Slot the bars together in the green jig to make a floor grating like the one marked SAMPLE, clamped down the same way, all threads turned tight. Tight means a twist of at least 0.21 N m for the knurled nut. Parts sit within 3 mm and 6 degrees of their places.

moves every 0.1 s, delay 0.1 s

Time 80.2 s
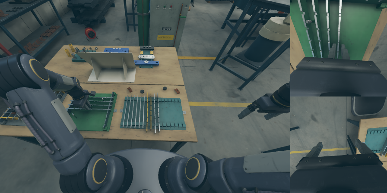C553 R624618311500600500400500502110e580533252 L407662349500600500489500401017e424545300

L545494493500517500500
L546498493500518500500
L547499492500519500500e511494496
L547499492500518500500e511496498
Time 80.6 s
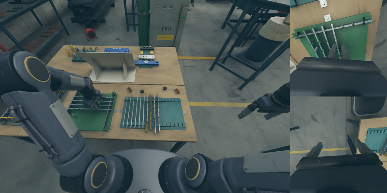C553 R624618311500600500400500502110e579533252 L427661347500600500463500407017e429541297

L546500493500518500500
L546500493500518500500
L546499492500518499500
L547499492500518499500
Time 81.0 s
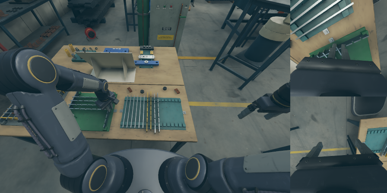C553 R624618311500600500400500502110e579533252 L447661344500600500439500421017e436540297

L546500492500518500500
L546500493500519500500
L546500493500519500500
L545499493500518499500
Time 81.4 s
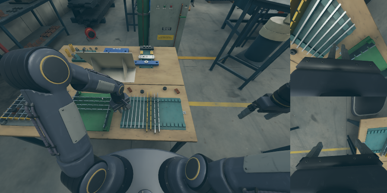C553 R624618311500600500400500502110e579533252 L467661341499600500420500441017e444540299

L545499493500518499500
L546499493500518500500
L546500492500518500500
L547500492500518499500
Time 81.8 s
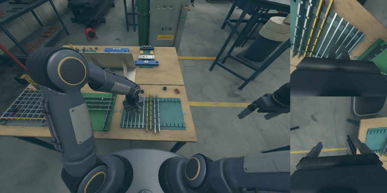C553 R624618311500600500400500502110e579533252 L487661339499600500407500464017e454542302

L546499492500518499500
L545499493500518500500
L545500493500518500500
L543501493500515499500
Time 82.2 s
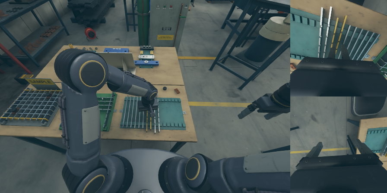C553 R623618311500600500400500502110e579533252 L507661336499600500400499491017e464545304

L540503494500512499500
L531507495
L519510496500502500500
L509507498
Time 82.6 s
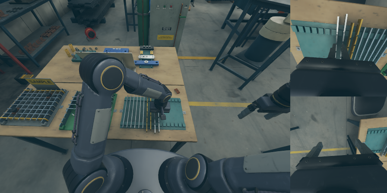C553 R623618311500600500400500502110e579533252 L521664334499600500400499502017e474549307

hold
L499500499
hold
hold
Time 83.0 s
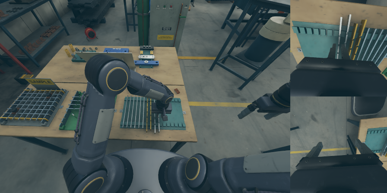C553 R623618311500600500400500502110e579533252 L522665334500600500400500502017e475550307

hold
L498499500e496501503
hold
L498499499
hold
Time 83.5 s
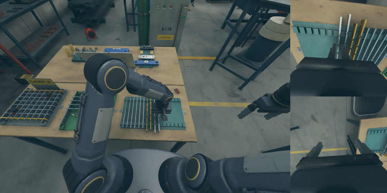C553 R623618311500600500400500502110e579533252 L522664334500600500400500502017e474550308

hold
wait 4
L500505512
L500511525
L499516532
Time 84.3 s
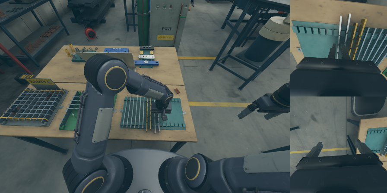C553 R623618311500600500400500502110e579533252 L522665336500600500400500502017e474551309

L500518532
L500518527
L500515517501500499483
L499509507
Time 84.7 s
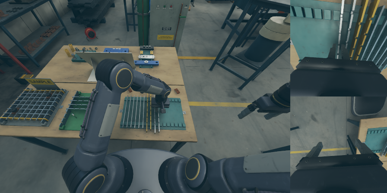C553 R623618311500600500400500502110e579533252 L522674350500600500400500502017e476561318

hold
L500500500500500500500
hold
hold
